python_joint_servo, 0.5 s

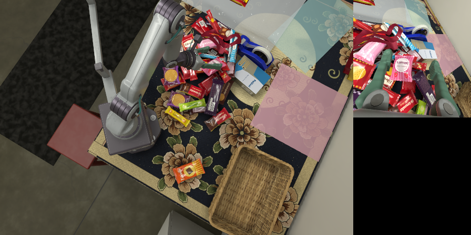R joints -38 50 139 -147 66 -11, 405 183 167, 85 4 -52, 20 -95 25, 88. Camera 159 -140 1007, 4 14 -99, 96 -27 0
arm.servo_j([-0.667, 0.868, 2.435, -2.574, 1.155, -0.194])
arm.gripper.move(0.088)

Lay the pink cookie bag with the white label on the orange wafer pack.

arm.servo_j([-0.613, 1.009, 2.375, -2.664, 1.229, -0.247])
